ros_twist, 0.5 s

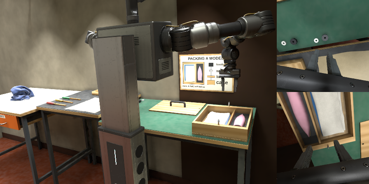R 463 -365 197, 0 0 -100, -8 100 0, 59. L 413 389 173, 0 0 -100, -96 29 0, 22. Base. Camera -911 -726 535, 78 59 -23, 59 -81 -7

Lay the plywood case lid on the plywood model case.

right_twist: {linear: {x: -0.001, y: -0.001, z: 0.000}, angular: {x: -0.01, y: 0.00, z: 0.00}}
right_gripper: {position: 0.059}
left_twist: {linear: {x: 0.002, y: -0.002, z: 0.001}, angular: {x: 0.00, y: 0.00, z: 0.00}}
left_gripper: {position: 0.022}
cmd_vel: {linear: {x: 0.000, y: 0.000}, angular: {z: 0.051}}
